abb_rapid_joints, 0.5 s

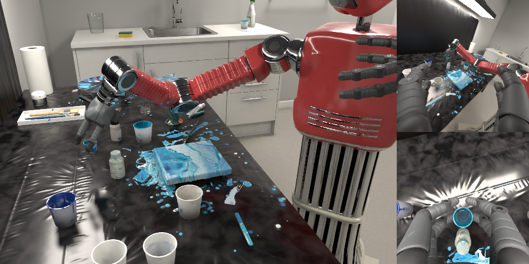R joints 50 53 -10 87 27 -104 142, 577 -628 117, 26 -44 -86, -86 -51 1, 11, tips 18 -14 145, 18 13 144, -18 22 146, -18 -22 146. L joints 67 25 -17 109 -70 78 -97, 472 35 401, -7 -98 -16, -97 3 25, 126, tips 18 74 147, 18 -74 147, -18 -74 147, -18 74 147. Torso joints 308. Camera 1158 91 560, -78 -45 -43, -50 86 0
T_ROB_R: MoveAbsJ [49.6,52.8,-10.4,86.9,27.3,-104.3,142.5], vmax, fine, tool0;
T_ROB_R: g_MoveTo 10.7;
T_ROB_R: Set_thumb [18.4,-14.0,144.6];
T_ROB_R: Set_index [18.4,12.8,144.3];
T_ROB_R: Set_middle [-18.4,21.7,146.3];
T_ROB_R: Set_ring [-18.4,-22.0,146.4];
T_ROB_L: MoveAbsJ [66.5,24.5,-16.6,108.5,-70.1,77.9,-96.7], vmax, fine, tool0;
T_ROB_L: g_MoveTo 126.1;
T_ROB_L: Set_thumb [18.4,74.0,146.6];
T_ROB_L: Set_index [18.4,-74.1,146.5];
T_ROB_L: Set_middle [-18.4,-74.1,146.5];
T_ROB_L: Set_ring [-18.4,74.1,146.5];
Set_torso [307.9];

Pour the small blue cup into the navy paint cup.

T_ROB_R: MoveAbsJ [65.8,47.4,-18.9,75.3,29.0,-100.2,127.1], vmax, fine, tool0;
T_ROB_R: g_MoveTo 10.2;
T_ROB_R: Set_thumb [18.4,-13.8,144.5];
T_ROB_R: Set_index [18.4,12.2,144.2];
T_ROB_R: Set_middle [-18.4,12.7,143.8];
T_ROB_R: Set_ring [-18.4,-12.8,143.9];
T_ROB_L: MoveAbsJ [66.6,24.5,-16.6,108.6,-70.1,77.9,-96.7], vmax, fine, tool0;
